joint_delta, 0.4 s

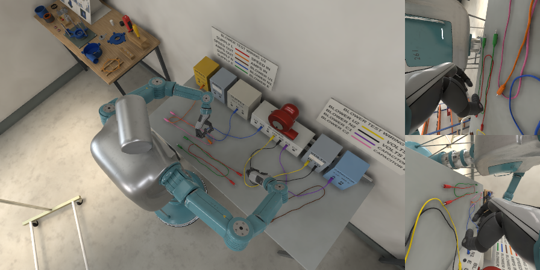R joints 19 98 -40 96 155 -61 -157, 378 -424 137, 58 27 -77, -42 91 0, 13, tips 17 27 106, 18 66 108, 7 44 74. L joints 75 9 -86 72 123 -82 -146, 364 -77 93, -10 -64 -77, 99 -15 0, 13, tips 18 -27 106, 17 -67 108, 6 -43 74. Torso joints 352. Base. Camera 27 -545 1358, 23 35 -91, 69 -72 -11

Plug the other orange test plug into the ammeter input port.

R500498500496500497498501t500500500i499501500m500500500 L501497500497500499500501t499500500i500499499m500500500 B500483501
